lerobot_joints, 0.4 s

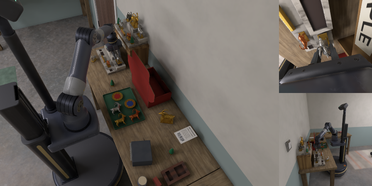R joints -50 61 51 -14 75 -36, 475 412 109, 12 -24 -96, 99 2 11, 29. Torso joints 515. Base. Camera 122 -691 1147, 27 55 -79, 91 -42 2
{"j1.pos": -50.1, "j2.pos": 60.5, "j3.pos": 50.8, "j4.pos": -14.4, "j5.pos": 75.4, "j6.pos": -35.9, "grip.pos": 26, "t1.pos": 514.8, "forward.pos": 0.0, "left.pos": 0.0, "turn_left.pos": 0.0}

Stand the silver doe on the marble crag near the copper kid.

{"j1.pos": -49.8, "j2.pos": 59.7, "j3.pos": 52.7, "j4.pos": -15.3, "j5.pos": 73.7, "j6.pos": -35.4, "grip.pos": 0, "t1.pos": 514.9, "forward.pos": -0.1, "left.pos": -0.1, "turn_left.pos": 0.0}
